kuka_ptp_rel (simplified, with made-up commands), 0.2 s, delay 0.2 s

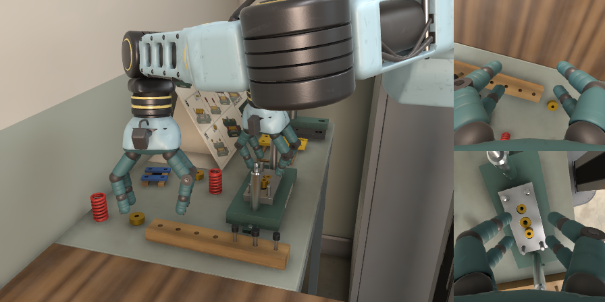R joints 74 -6 -93 89 -101 100 110, 322 80 909, -6 -21 -98, -97 25 0, 44, tips 19 -29 131, 19 31 131, -19 31 131, -19 -31 131. L joints 86 63 -97 106 -101 91 58, 447 330 935, -5 20 -98, 97 25 0, 69, tips 19 42 131, 19 -42 131, -19 -43 131, -19 43 131. Torso joints 728. Base. Camera 166 850 1273, 28 -87 -40, -95 -30 -1

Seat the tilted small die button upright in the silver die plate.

R: PTP_REL {A1 -0.34, A2 0.00, A3 -0.44, A4 -0.42, A5 -0.37, A6 -0.49, A7 -0.31}
R: GRIP(0.0)
R: SET_thumb({thumb_x 0.0, thumb_y 11.3, thumb_z -3.7})
R: SET_index({index_x 0.0, index_y -16.5, index_z -6.7})
R: SET_middle({middle_x 0.0, middle_y -16.6, middle_z -6.7})
R: SET_ring({ring_x 0.0, ring_y 16.1, ring_z -6.7})
L: GRIP(69.1)
